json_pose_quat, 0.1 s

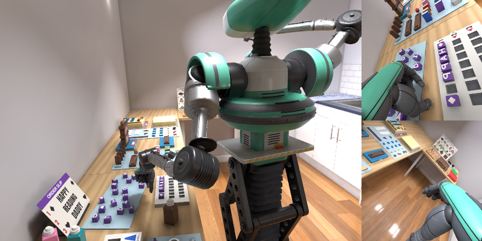R 413 -241 526, 0 0 -100, 100 0 0, 96, tips 15 -12 123, 21 106 124, 4 106 125, -13 107 122, -28 104 102. L 230 393 65, 0 -1 -100, -99 -11 0, 16, tips 15 -25 124, 16 -68 125, 7 -43 70, -10 -41 63, -21 -39 56. Base. Camera -696 509 606, 93 -28 -25, -30 -95 -5
{"right": {"position": [0.413, -0.241, 0.526], "rotation": [0.000, -0.707, -0.707, 0.000], "gripper": 0.096, "thumb": [0.015, -0.012, 0.123], "index": [0.021, 0.106, 0.124], "middle": [0.004, 0.106, 0.125], "ring": [-0.013, 0.107, 0.122], "little": [-0.028, 0.104, 0.102]}, "left": {"position": [0.230, 0.393, 0.065], "rotation": [0.002, 0.744, -0.668, 0.002], "gripper": 0.016, "thumb": [0.015, -0.025, 0.124], "index": [0.016, -0.068, 0.125], "middle": [0.007, -0.043, 0.070], "ring": [-0.010, -0.041, 0.063], "little": [-0.021, -0.039, 0.056]}, "base": [0.000, 0.000, 0.000]}

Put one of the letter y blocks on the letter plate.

{"left": {"position": [0.259, 0.437, 0.064], "rotation": [0.000, 0.852, -0.523, 0.001], "gripper": 0.015, "middle": [0.007, -0.043, 0.073], "ring": [-0.010, -0.041, 0.065], "little": [-0.021, -0.038, 0.058]}}
